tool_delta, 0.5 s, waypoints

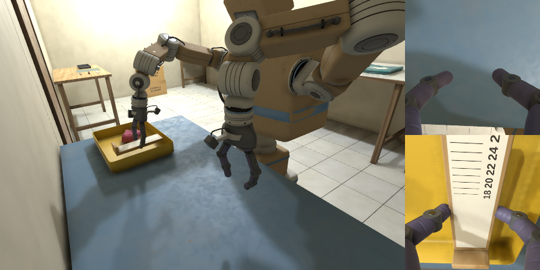R -277 395 786, -17 98 -12, 56 0 -83, 49, tips 0 -33 146, 0 33 146. L 67 328 437, 0 100 1, -62 0 78, 46, tips 0 31 146, 0 -31 146. Base. Camera 450, -2 43 90, 100 5 0

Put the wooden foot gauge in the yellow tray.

R508500535500500500485t500526492i500462486 L500500500500500500499t500500500i500500500 B500500500
